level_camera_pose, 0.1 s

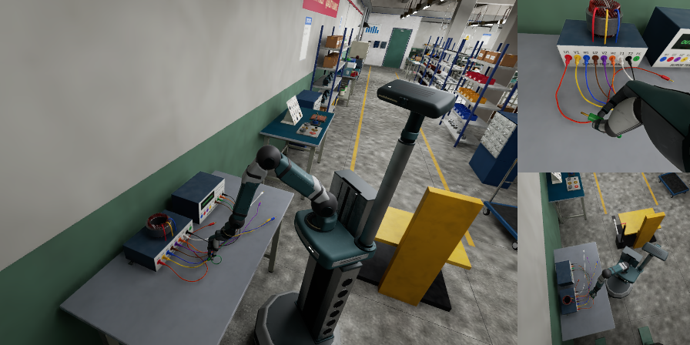R -146 1011 874, -15 83 -53, -62 34 70, 1, tips 16 35 124, 16 57 126, 7 45 63. Base. Camera 1108, 4 51 86, 100 -8 0
R463753469485583447438534570001t500500500i500500500m500500500 B500500500

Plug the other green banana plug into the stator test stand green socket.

R460753480477580445458543580000t500513495i502487495
